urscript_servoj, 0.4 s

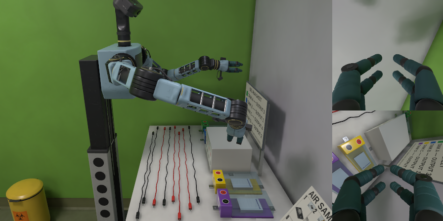R joints 97 64 -118 75 -29 58 99, 548 -303 317, 21 71 -67, 34 59 73, 9, tips 19 -13 129, 19 12 128, -19 12 128, -19 -12 128. L joints 29 40 -21 105 -2 -52 -25, 676 330 460, 97 19 -18, -23 92 -30, 19, tips 19 18 131, 19 -18 131, -19 -18 131, -19 18 131. Torso joints 857. Base. Camera 323 -1250 763, -6 94 -34, 100 5 -2
servoj([1.6874, 1.1257, -2.0590, 1.3107, -0.5046, 1.0164, 1.7365]) # right
rq_move(234) # right
set_thumb([0.019, -0.013, 0.129]) # right
set_index([0.019, 0.012, 0.128]) # right
set_middle([-0.019, 0.012, 0.128]) # right
set_ring([-0.019, -0.012, 0.128]) # right
servoj([0.5145, 0.7014, -0.3709, 1.8289, -0.0377, -0.9018, -0.4300]) # left
rq_move(211) # left
set_thumb([0.019, 0.018, 0.131]) # left
set_index([0.019, -0.018, 0.131]) # left
set_middle([-0.019, -0.018, 0.131]) # left
set_ring([-0.019, 0.018, 0.131]) # left
set_torso([0.857])
set_base([0.000, 0.000, 0.0000])

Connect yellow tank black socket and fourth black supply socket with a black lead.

servoj([1.3422, 1.3011, -2.0009, 1.5186, -0.1986, 0.6339, 1.5075]) # right
rq_move(209) # right
set_thumb([0.019, -0.018, 0.132]) # right
set_index([0.019, 0.018, 0.131]) # right
set_middle([-0.019, 0.018, 0.131]) # right
set_ring([-0.019, -0.018, 0.131]) # right
servoj([0.3972, 0.7096, -0.2921, 1.8372, 0.0953, -1.1210, -0.3495]) # left
rq_move(209) # left
set_index([0.019, -0.019, 0.131]) # left
set_middle([-0.019, -0.019, 0.131]) # left
set_ring([-0.019, 0.019, 0.131]) # left
